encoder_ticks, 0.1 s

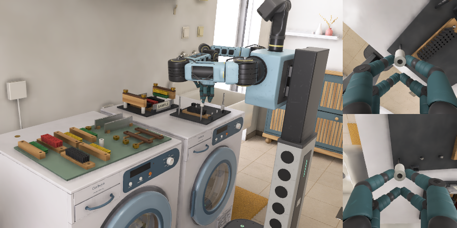R joints 89 39 -87 80 -91 92 130, 553 -209 975, 0 0 -100, -1 100 0, 13, tips 19 -14 130, 19 15 131, -19 7 127, -19 -5 127. L joints 85 24 -84 112 -92 97 44, 369 22 973, -2 2 -100, 72 -69 -2, 13, tips 18 15 130, 19 -15 130, -19 -5 128, -19 6 128. Torso joints 700. Base. Camera -502 1454 1420, 58 -76 -30, -78 -62 6
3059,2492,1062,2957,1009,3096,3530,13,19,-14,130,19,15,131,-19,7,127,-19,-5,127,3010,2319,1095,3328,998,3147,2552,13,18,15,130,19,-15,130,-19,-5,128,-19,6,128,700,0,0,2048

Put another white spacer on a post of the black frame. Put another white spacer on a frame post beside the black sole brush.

3045,2492,1056,2957,1001,3081,3530,0,19,-1,125,19,-7,121,-19,-4,121,-19,6,121,2998,2319,1082,3327,980,3134,2551,0,19,0,125,18,8,119,-19,7,121,-19,-7,121,700,0,0,2048
